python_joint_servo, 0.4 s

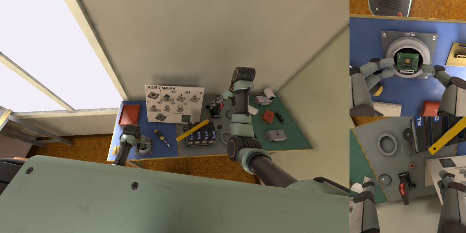R joints 33 0 81 0 -115 -90, 573 -239 261, 0 0 -100, 0 100 0, 126, tips 0 -75 146, 12 74 147, -12 74 147. L joints -12 5 98 6 -85 -79, 348 261 36, 1 -2 -100, -17 98 -2, 52, tips 0 36 131, 12 -34 131, -12 -34 131. Torso joints 945. Base. Camera 122 9 839, 51 6 -86, 12 -99 0
right.servo_j([0.584, 0.004, 1.420, 0.004, -2.004, -1.571])
right.gripper.move(0.126)
right.move_thumb(0.000, -0.075, 0.146)
right.move_index(0.012, 0.074, 0.147)
right.move_middle(-0.012, 0.074, 0.147)
left.servo_j([-0.216, 0.087, 1.715, 0.101, -1.488, -1.385])
left.gripper.move(0.052)
left.move_thumb(0.000, 0.036, 0.131)
left.move_index(0.012, -0.034, 0.131)
left.move_middle(-0.012, -0.034, 0.131)
torso.move(0.945)
base.move(0.000, 0.000, 0.000)

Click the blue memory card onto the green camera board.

left.servo_j([-0.221, 0.091, 1.747, 0.106, -1.515, -1.382])
left.gripper.move(0.050)
left.move_thumb(0.000, 0.034, 0.130)
left.move_index(0.012, -0.032, 0.131)
left.move_middle(-0.012, -0.033, 0.131)
